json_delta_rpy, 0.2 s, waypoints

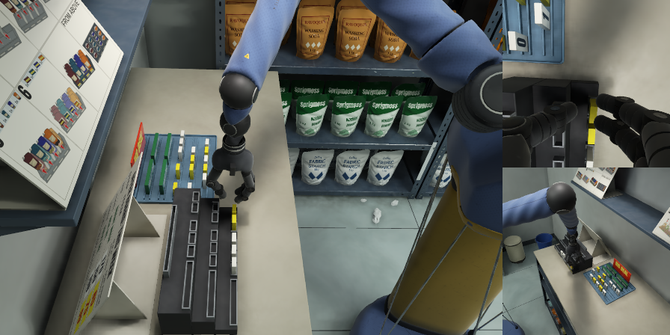R 165 -789 117, 1 -3 -100, -33 94 -3, 22, tips 0 -23 177, 15 22 178, -15 21 178. Base. Camera 947 -506 1037, -69 -20 -70, -32 95 5

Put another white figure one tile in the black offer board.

{"arm": {"position": {"x": -31.4, "y": -44.1, "z": -1.9}, "rotation": {"roll": 0.5, "pitch": 0.4, "yaw": 0.0}, "grip": 0.15, "thumb": {"thumb_x": 0.0, "thumb_y": 0.2, "thumb_z": 0.0}, "index": {"index_x": 0.0, "index_y": 0.1, "index_z": -0.1}, "middle": {"middle_x": 0.0, "middle_y": 0.1, "middle_z": -0.1}}, "base": {"forward": 0.0, "left": 0.1, "turn_left": 0.0}}
